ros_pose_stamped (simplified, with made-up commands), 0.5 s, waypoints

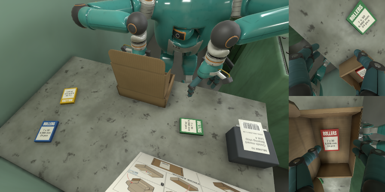R 433 -218 894, 0 -1 -100, -98 22 0, 82, tips 0 -50 145, 12 49 147, -12 49 147. L 522 43 914, 1 0 -100, 56 -83 0, 90, tips 0 54 146, 12 -53 147, -12 -53 147. Base. Camera 905 -117 1378, -57 -12 -81, -13 99 -5
right_pose: {position: {x: 0.4334, y: -0.2184, z: 0.8939}, orientation: {x: 0.625, y: -0.781, z: 0.005, w: 0.002}}
right_gripper: {position: 0.0819}
right_thumb: {thumb_x: 0.0000, thumb_y: -0.0500, thumb_z: 0.1454}
right_index: {index_x: 0.0115, index_y: 0.0491, index_z: 0.1467}
right_middle: {middle_x: -0.0115, middle_y: 0.0488, middle_z: 0.1466}
left_pose: {position: {x: 0.5222, y: 0.0429, z: 0.9139}, orientation: {x: 0.956, y: 0.295, z: 0.003, w: 0.001}}
left_gripper: {position: 0.0897}
left_thumb: {thumb_x: 0.0000, thumb_y: 0.0541, thumb_z: 0.1457}
left_index: {index_x: 0.0115, index_y: -0.0525, index_z: 0.1469}
left_middle: {middle_x: -0.0115, middle_y: -0.0529, middle_z: 0.1470}
base: {forward: 0.0000, left: 0.0000, turn_left: 0.000}

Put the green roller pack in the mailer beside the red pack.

right_pose: {position: {x: 0.3692, y: -0.3246, z: 0.9171}, orientation: {x: 0.628, y: -0.778, z: 0.003, w: 0.006}}
right_gripper: {position: 0.0896}
right_thumb: {thumb_x: 0.0000, thumb_y: -0.0544, thumb_z: 0.1454}
right_index: {index_x: 0.0115, index_y: 0.0534, index_z: 0.1467}
right_middle: {middle_x: -0.0115, middle_y: 0.0528, middle_z: 0.1466}
left_pose: {position: {x: 0.5640, y: 0.0374, z: 0.9060}, orientation: {x: 0.882, y: 0.472, z: 0.005, w: 0.002}}
left_gripper: {position: 0.0904}
left_thumb: {thumb_x: 0.0000, thumb_y: 0.0544, thumb_z: 0.1457}
left_index: {index_x: 0.0115, index_y: -0.0523, index_z: 0.1469}
left_middle: {middle_x: -0.0115, middle_y: -0.0533, middle_z: 0.1469}
